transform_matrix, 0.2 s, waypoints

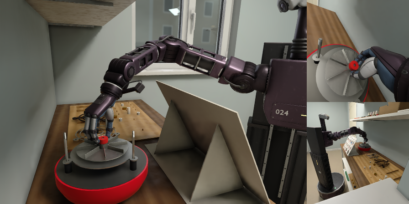R 512 -470 140, 1 5 -100, 99 -17 0, 26, tips 13 20 105, 20 59 105, 5 58 105, -9 34 56, -18 32 50. Base. Camera 892 -107 375, -85 -46 -25, -48 88 2
matrix: 0.170 0.985 0.013 0.512 0.984 -0.170 0.052 -0.470 0.053 0.004 -0.999 0.140; gripper: 0.026; thumb: 0.013 0.020 0.105; index: 0.020 0.059 0.105; middle: 0.005 0.058 0.105; ring: -0.009 0.034 0.056; little: -0.018 0.032 0.050
base: 0.000 0.000 0.000

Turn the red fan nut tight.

matrix: 0.170 0.985 0.010 0.516 0.984 -0.170 0.054 -0.482 0.055 0.000 -0.999 0.140; gripper: 0.025; thumb: 0.012 0.020 0.104; index: 0.020 0.058 0.105; little: -0.018 0.033 0.049
